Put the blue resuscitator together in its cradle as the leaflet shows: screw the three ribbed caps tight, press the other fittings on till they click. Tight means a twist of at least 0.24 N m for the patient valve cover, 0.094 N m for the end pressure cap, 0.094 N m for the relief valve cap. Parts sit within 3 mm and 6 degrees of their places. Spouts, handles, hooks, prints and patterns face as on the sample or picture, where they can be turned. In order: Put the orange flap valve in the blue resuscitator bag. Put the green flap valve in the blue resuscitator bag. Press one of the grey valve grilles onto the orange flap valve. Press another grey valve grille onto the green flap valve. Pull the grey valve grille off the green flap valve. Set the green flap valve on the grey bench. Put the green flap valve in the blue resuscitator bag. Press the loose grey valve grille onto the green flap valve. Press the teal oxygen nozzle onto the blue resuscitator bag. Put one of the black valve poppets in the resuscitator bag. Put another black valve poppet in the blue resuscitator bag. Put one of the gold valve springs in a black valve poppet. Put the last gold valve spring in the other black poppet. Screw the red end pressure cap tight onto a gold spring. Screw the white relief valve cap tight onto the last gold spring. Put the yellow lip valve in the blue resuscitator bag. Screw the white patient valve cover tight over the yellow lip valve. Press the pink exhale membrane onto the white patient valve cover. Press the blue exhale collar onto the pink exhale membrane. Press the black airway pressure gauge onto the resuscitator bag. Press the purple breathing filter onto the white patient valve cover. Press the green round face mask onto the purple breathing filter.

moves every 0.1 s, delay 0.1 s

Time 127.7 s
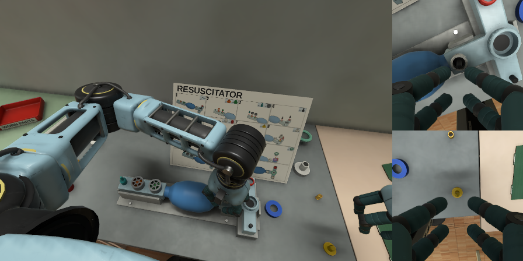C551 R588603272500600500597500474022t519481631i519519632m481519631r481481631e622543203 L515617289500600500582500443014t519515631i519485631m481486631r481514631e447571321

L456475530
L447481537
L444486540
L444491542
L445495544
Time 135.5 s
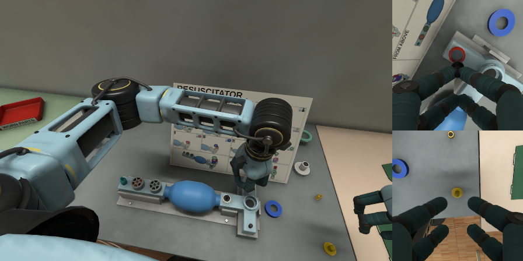C551 R588602271500600500597500474022t519481631i519519632m481519631r481481631e622543203 L531616302499600500538500408001t519508630i519491631m481496630r481506630e458568321

hold
hold
hold
L498500500
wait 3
L502502501
L504505502
L506510503
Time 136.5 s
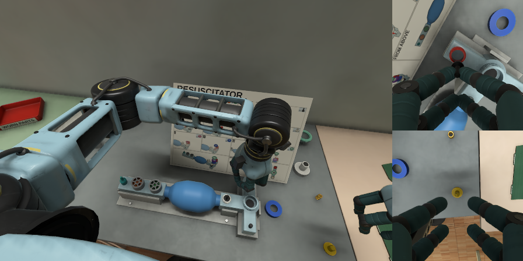C551 R588603271500600500597500474022t519481631i519519632m481519631r481481631e622543203 L531616302500600500538500408001t519508630i519491631m481496630r481506630e457568321

L505512502
L502512501
L500510500
L499508500
L499506500
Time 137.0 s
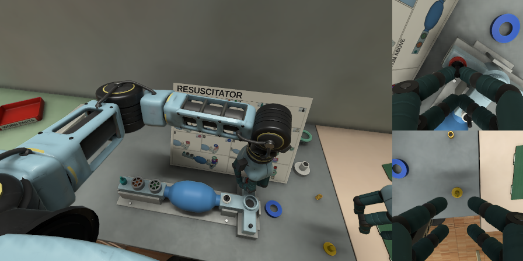C551 R588603271500600500597500474022t519481631i519519632m481519631r481481631e622543203 L533621303499600500538500408001t519508630i519491631m481496630r481506630e459570320

hold
hold
hold
L498500499
hold
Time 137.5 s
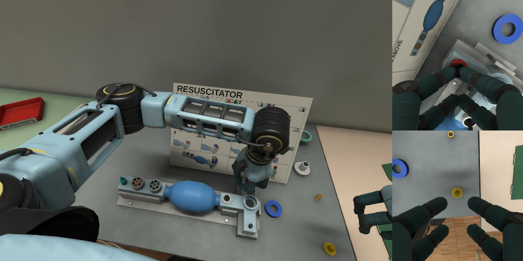C551 R588603271500600500597500474022t519481631i519519632m481519631r481481631e622543203 L533623303500600500538500408001t519508630i519491631m481496630r481506630e459570320

Lt500491496i500516492m500513493r500487493
Lt500497499i500505498m500504498r500496498
L499499500t500501500i500499500m500499500r500501500
Lt500503500i500497500m500497500r500503500
Lt500505500i500495500m500495500r500505500
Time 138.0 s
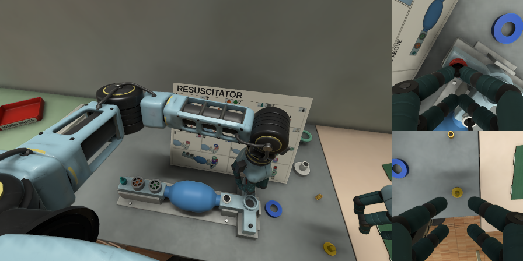C551 R588603271500600500597500474022t519481631i519519632m481519631r481481631e622543203 L533623303500600500538500408003t519509631i519490631m481494630r481508630e459570320

L499499499t500506500i500495500m500493500r500505500
Lt500503500i500497499m500493500r500505500
hold
R499500500500501500500 L499498500i500500499
R499504505500505500500 L499493500i500500501
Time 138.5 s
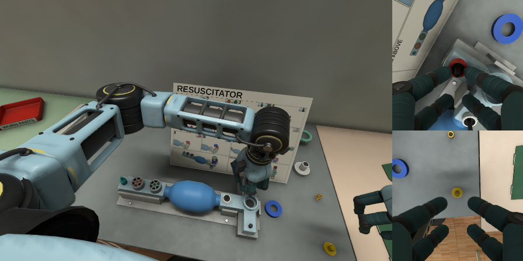C551 R588603271500600500597500474022t519481631i519519632m481519631r481481631e622543203 L533623303500600500538500408014t519515631i519485631m481487630r481514630e459570320

R498511512500511500500 L498487500i500500501m500499501r500501501
R498522524500521500500 L496478500
R497533534500529499500 L492472502
R498541542500535499500 L480472506
R497546545501537499500 L466475510t500504501i500496500m500496500r500504500
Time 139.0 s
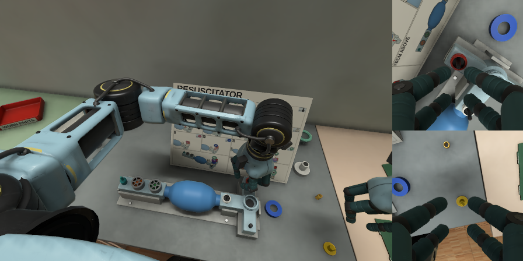C551 R588609278499600499589500455022t519481631i519519632m481519631r481481631e622543211 L532616303500600500538500408014t519515631i519485631m481485631r481515631e458568321

R497546542501538499500e490509549 L452481515500499500500
R497544536502536499500e489510542 L445485516t500504500
R498536525502530499500 L441490517
R499526515502522500500 L439493517
R499515506501513500500 L439497518
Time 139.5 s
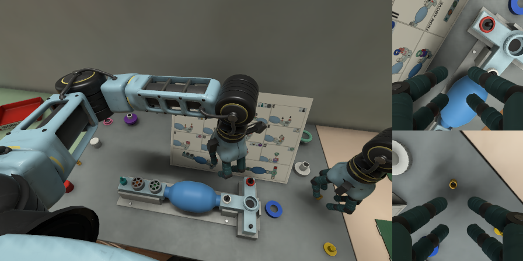C551 R588628295500600499555499416022t519481631i519519632m481519631r481481631e619546230 L514608309501600501539500408022t519519631i519481631m481481631r481519631e439564322

R500506502 L440500518
L444505516
L451509514
L465513510
L480513506
